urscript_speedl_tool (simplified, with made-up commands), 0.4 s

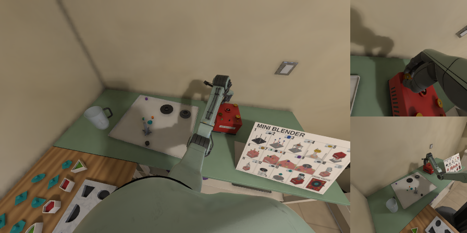R 318 570 620, 0 100 0, 76 0 65, 15, tips 20 40 148, 31 74 150, 8 74 150, -14 51 68. Base. Head -29 49. Camera 713, 0 76 65, 100 0 0

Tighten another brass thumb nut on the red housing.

speedl(in_tool([0.003, 0.000, 0.000, -0.01, -0.01, 1.26]), a=5)
rq_move(255)
set_thumb([0.000, 0.000, 0.000])
set_index([0.000, 0.000, 0.000])
set_middle([0.000, 0.000, 0.000])
set_ring([0.000, 0.000, 0.000])
set_base([0.000, 0.000, 0.000])
set_head([0.00, 0.00])
